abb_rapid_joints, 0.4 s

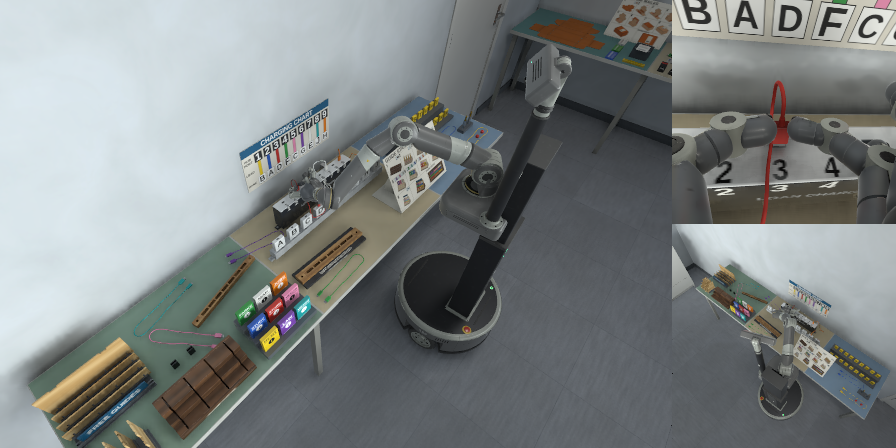R joints -28 63 26 79 88 -77 56, 767 392 162, 89 -20 -40, -18 -98 9, 8, tips 0 -18 158, 30 94 177, 0 13 161, -30 94 176. Torso joints 798. Base. Camera -186 1324 1442, 40 -51 -76, -79 -61 0
MoveAbsJ [-27.6,63.1,25.9,79.5,87.5,-76.5,56.1], vmax, fine, tool0;
g_MoveTo 7.8;
Set_thumb [0.0,-18.2,158.2];
Set_index [30.3,94.0,176.6];
Set_middle [0.0,13.0,161.5];
Set_ring [-30.3,94.4,176.0];
Set_torso [797.9];
Set_base [0.0,0.0,0.0];

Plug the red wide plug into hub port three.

MoveAbsJ [-27.2,63.0,25.8,80.2,86.4,-75.6,55.9], vmax, fine, tool0;
g_MoveTo 0.0;
Set_thumb [0.0,-4.1,149.9];
Set_index [30.3,94.0,176.7];
Set_middle [0.0,-9.9,146.5];
Set_ring [-30.3,94.5,175.9];
Set_base [-0.1,0.0,0.0];
